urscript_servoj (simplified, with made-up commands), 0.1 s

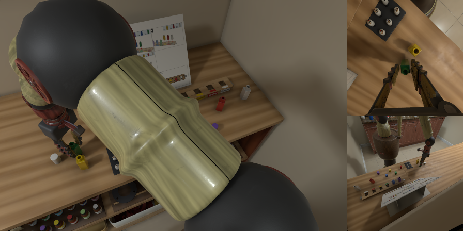R joints -68 29 33 79 1 38 -17, 264 579 57, -1 1 -100, -99 11 1, 36. Torso joints 302. Base. Camera 11 172 796, 55 14 -82, 33 -94 6
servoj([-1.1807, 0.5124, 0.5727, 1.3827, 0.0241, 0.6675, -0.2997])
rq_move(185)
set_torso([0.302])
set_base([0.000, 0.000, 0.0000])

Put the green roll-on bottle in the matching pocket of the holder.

servoj([-1.1822, 0.5109, 0.5741, 1.3844, 0.0171, 0.6625, -0.2929])
rq_move(226)
set_base([0.000, 0.000, 0.0001])
